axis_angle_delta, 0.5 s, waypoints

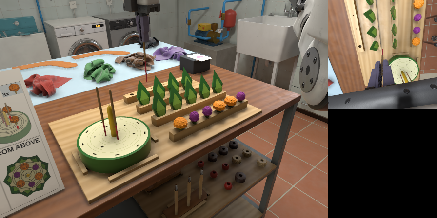R 762 5 1121, 1 -2 -100, -99 -12 0, 5. Base. Camera 153 367 1273, 71 -50 -50, -59 -81 -3

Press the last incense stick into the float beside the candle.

position: -8.0 13.9 -2.4; rotation: -0.01 0.00 -1.00 12.1; gripper: 0.0
base: 0.0 0.0 0.0
